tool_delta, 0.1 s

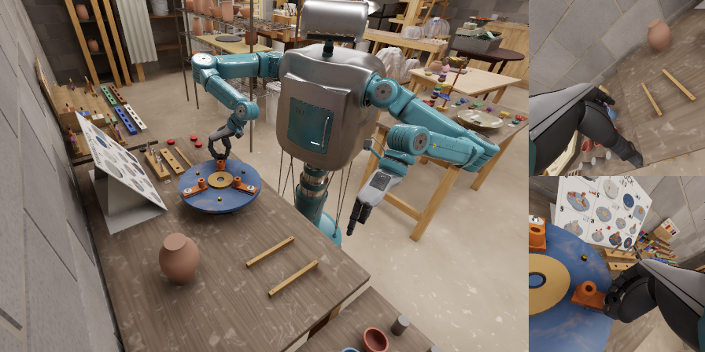R -155 588 888, -1 100 -2, -97 0 25, 22, tips 16 26 124, 24 62 125, 6 64 126. L 262 494 474, 0 100 1, 65 0 76, 72, tips 15 12 123, 16 -106 124, 6 -44 74. Base. Camera 706, 2 61 79, 100 -3 0

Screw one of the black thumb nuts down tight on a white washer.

R497499497499498490487t500499500i500499500m499500500 L500500500500500500499t500499501i500501500m500500501 B500500500
